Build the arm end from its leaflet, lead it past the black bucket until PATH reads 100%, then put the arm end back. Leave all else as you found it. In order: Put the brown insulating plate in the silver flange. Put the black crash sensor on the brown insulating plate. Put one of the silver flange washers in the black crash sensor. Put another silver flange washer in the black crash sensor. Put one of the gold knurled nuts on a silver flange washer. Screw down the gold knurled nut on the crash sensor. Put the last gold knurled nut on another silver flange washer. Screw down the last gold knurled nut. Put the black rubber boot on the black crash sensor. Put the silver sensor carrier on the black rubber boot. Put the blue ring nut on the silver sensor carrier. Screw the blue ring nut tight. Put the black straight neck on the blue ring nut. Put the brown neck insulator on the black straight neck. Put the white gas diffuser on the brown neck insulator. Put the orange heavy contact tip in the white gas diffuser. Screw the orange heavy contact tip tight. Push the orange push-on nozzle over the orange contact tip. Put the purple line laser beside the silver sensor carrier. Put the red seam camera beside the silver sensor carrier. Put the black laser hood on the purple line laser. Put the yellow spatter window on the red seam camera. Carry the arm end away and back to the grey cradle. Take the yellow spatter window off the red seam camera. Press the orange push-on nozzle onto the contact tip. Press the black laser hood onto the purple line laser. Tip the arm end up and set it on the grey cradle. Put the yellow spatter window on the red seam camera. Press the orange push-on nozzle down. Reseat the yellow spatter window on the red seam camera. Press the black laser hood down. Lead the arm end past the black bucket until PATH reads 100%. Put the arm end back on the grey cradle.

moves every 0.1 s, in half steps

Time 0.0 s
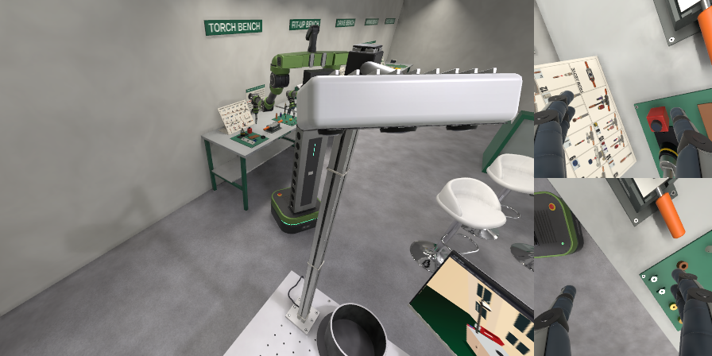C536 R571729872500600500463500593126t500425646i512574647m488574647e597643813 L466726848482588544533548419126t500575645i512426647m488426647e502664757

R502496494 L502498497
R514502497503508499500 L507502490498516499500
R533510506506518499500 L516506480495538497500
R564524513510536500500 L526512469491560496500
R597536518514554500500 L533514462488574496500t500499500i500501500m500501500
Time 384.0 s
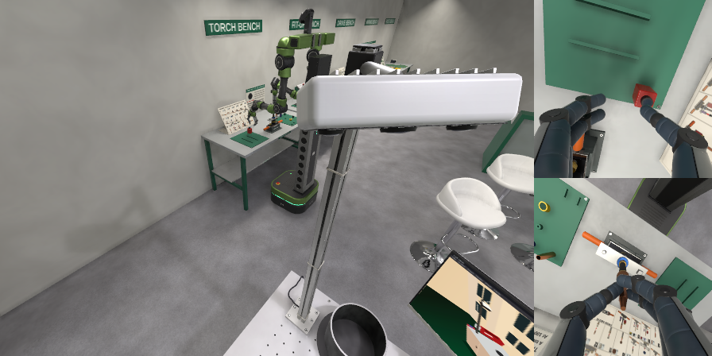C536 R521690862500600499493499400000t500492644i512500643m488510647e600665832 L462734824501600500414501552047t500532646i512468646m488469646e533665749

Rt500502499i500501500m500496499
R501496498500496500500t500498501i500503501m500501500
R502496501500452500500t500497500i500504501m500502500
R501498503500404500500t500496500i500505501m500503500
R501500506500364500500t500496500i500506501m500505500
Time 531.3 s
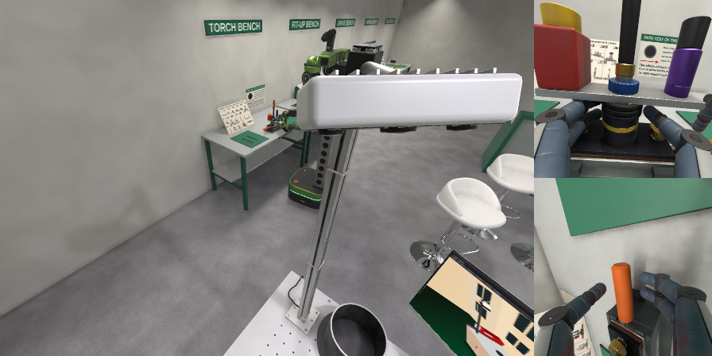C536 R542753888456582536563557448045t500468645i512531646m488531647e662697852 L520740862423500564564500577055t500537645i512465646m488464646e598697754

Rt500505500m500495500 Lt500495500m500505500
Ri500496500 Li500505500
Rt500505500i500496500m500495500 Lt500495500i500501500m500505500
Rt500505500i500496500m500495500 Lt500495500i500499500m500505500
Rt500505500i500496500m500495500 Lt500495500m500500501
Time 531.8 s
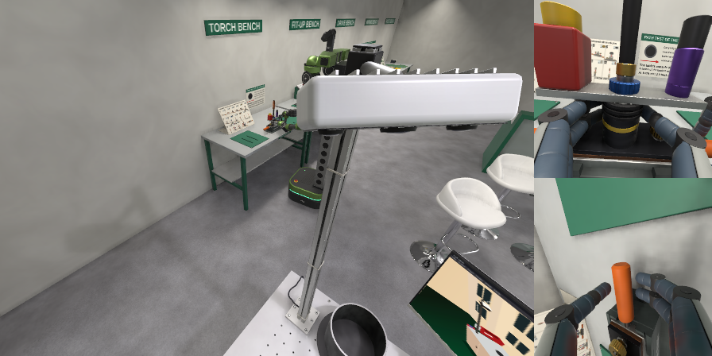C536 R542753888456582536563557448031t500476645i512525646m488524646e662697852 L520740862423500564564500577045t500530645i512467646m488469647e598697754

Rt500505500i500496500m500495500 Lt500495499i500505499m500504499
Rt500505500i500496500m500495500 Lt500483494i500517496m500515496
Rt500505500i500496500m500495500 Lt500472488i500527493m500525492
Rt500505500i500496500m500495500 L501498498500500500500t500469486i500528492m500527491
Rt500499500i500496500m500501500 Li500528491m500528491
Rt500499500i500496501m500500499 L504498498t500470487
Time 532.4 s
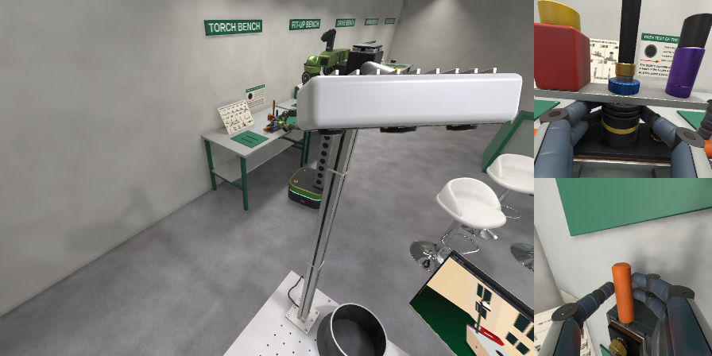C536 R542753888456582536563557448022t500480646i512519646m488519647e662697852 L520740863423500563563500577039t500527644i512470646m488470646e598697754

Rt500507498i500497499m500494498
Rt500521491i500488495m500484494
Rt500531484i500479490m500476490
Rt500532482i500476489m500474489
hold
Rm500474489
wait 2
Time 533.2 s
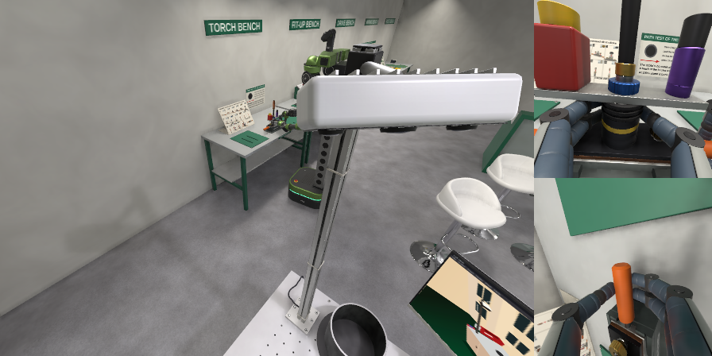C536 R542753889456582536564557448017t500483645i512518646m488518646e662697852 L520740863423500563563500577039t500526644i512470646m488470646e598697754

R502478497 L504478498
R502456497 L504458498
R506430495500500500500 L506432495501500498500
R511414491499500497500 L512410494499500497500
R524410483497500493500 L522402489496500495500
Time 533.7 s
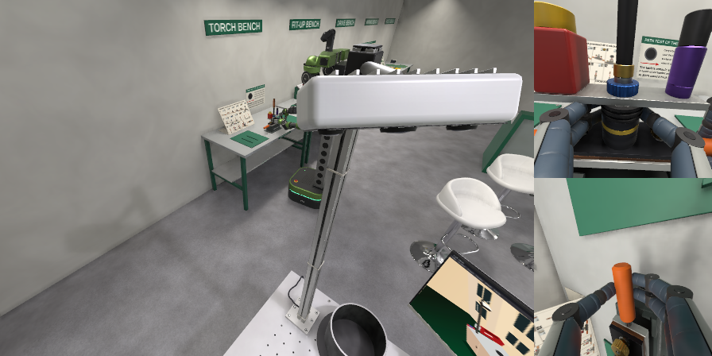C536 R543744888457583536564556447017t500484644i512518646m488518647e664697852 L521733862423502563563499577039t500526644i512469646m488470646e600697751

R535414473494500488500 L534402480491500492500
R547420464490500486500 L542410471491500489500
R553426459489500485500t500529484m500473487 L548416465489500488500
R557430457490498483500 L551422462490500486500
R560430456490498483500 L553424462490500486500
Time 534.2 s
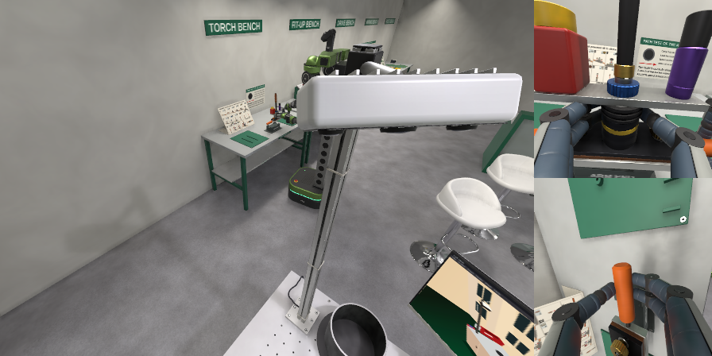C536 R552730882465588531569547445017t500484644i512518646m488518646e669696852 L529719856424513563564498577039t500526644i512469646m488470646e608694739

R560432456490500483500 L553428462490500486500
R558434458490500483500 L553430462490500486500
R553442462490500486500 L548436465490500486500
R544450468492500487500 L541444470494500488500
R532466476494500491500 L526460479496500492500
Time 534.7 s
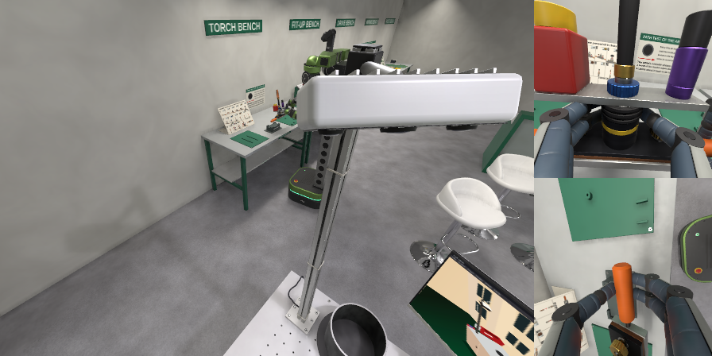C536 R562719875474593525573536442017t500484644i512518646m488518646e673695854 L537709850426525562563496577039t500526644i512470646m488470646e613691729

hold
hold
hold
L504490498
hold
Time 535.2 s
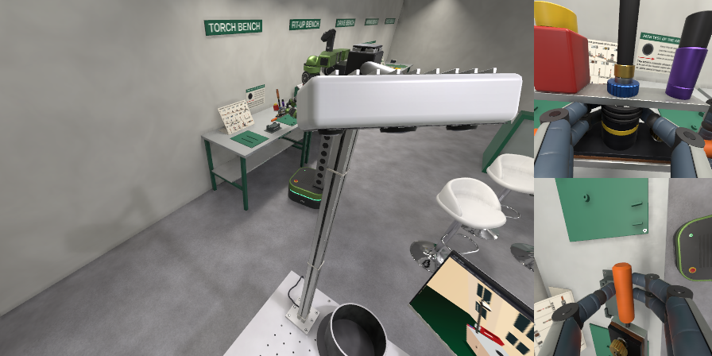C536 R563717874475594524574534442017t500484644i512518646m488518646e672695854 L538707849426526562563496577039t500526644i512470646m488470646e614690727

R504498498 Lt500470487i500527492m500527492
hold
hold
B500501501
B499505503
B497511506
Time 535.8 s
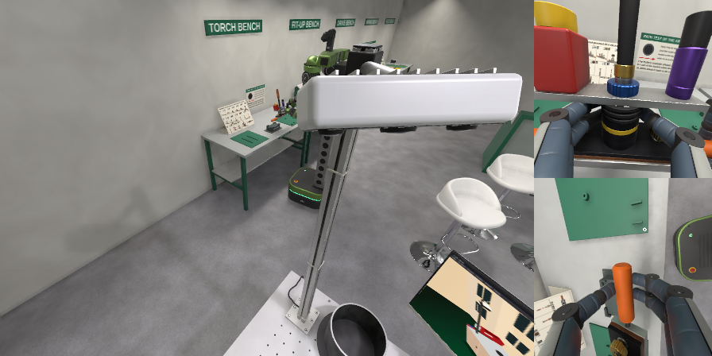C536 R562717873475594524574534442017t500484644i512518646m488518646e672695853 L538707848426526562563497578039t500526644i512469646m488470646e614690726

B495518509
B494524513
Rt500528485i500475488m500473487 B492530516
B491535520
B489541522
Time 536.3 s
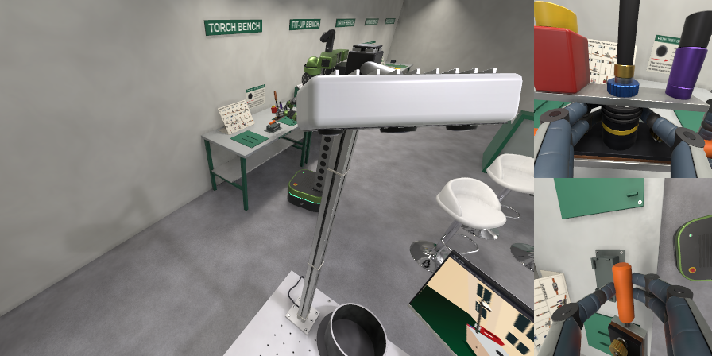C536 R554717853474594523577534446017t500484644i512518646m488518646e666695842 L531707828422526557559497581039t500526644i512469646m488470646e613690712

B488546525
B486551528
B485555531
B484559532
B483563534
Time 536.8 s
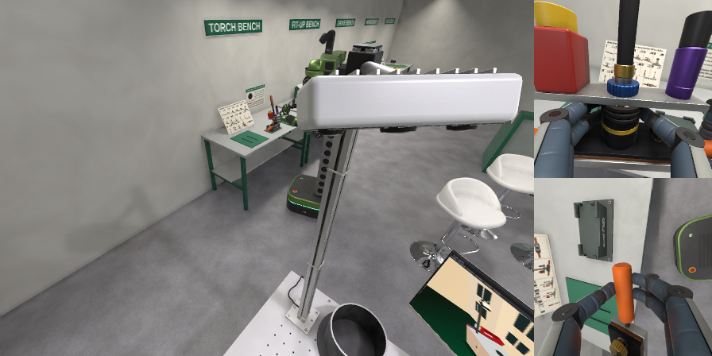C536 R541717817472594520582534454017t500484644i512518646m488518646e654695818 L521707788417526549550497587039t500526644i512469646m488470646e615690684

B482566536
B481568538
B480571539
B479573541
B479574541
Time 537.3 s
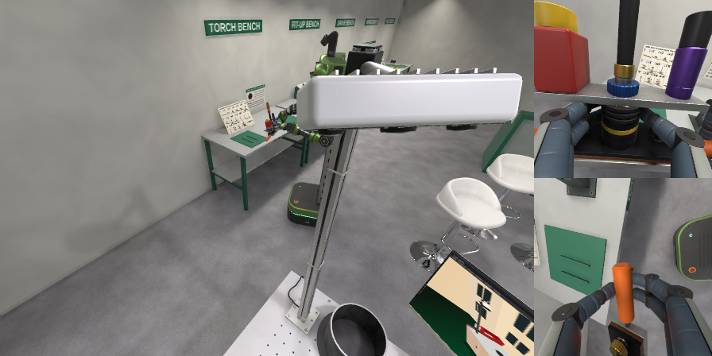C536 R530717766469594516588534466017t500484644i512518646m488518646e642695784 L514707736411526537537496593039t500526644i512469646m488470646e622690645

B479574541
B479575541
B479575542
B479574541
B479573540
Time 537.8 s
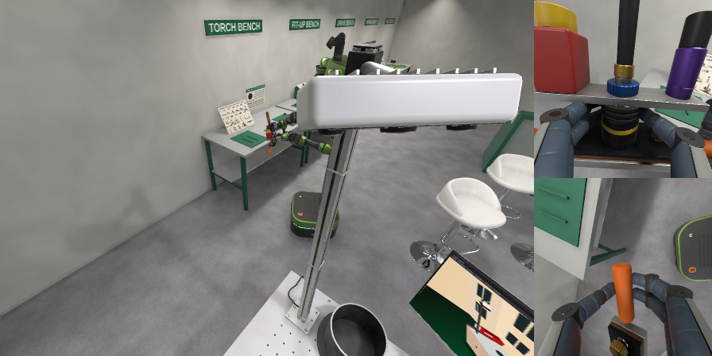C536 R527717712467594511592534480017t500484644i512518646m488518646e634695746 L515707679406526524523496597039t500526644i512469646m488470646e635690606

B480571539
B481568538
B482565536
B483563534
B484559533
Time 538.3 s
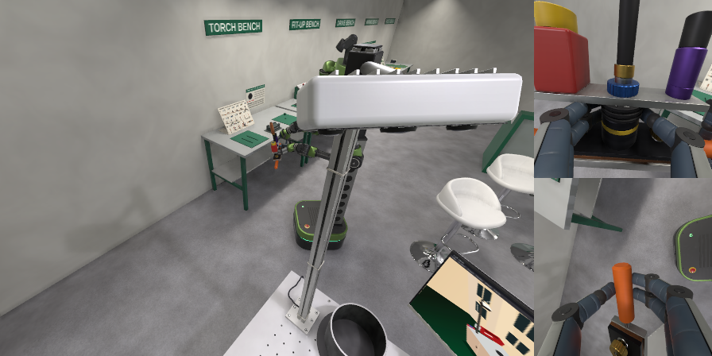C536 R530717663466594507594534492017t500484644i512518646m488518646e632695711 L523707630404526511511496599039t500526644i512469646m488470646e651690572

B485555531
B486550528
B488546525
B489540522
B491535519
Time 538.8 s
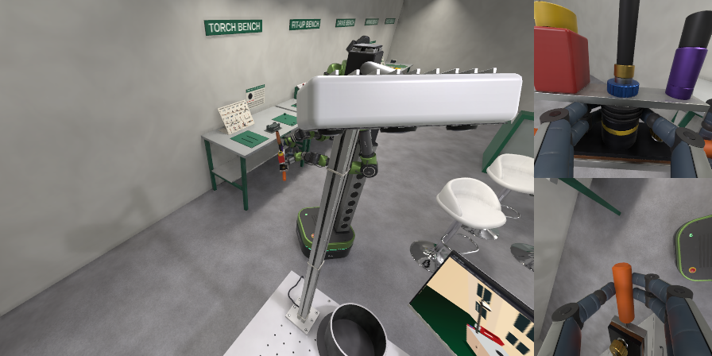C536 R537717630466594504594534500017t500484644i512518646m488518646e634695685 L533707595403526502501496600039t500526644i512469646m488470646e666690549

Rt500528486m500472487 B492529516
B494524513
B496517510
B498511506
B499505503
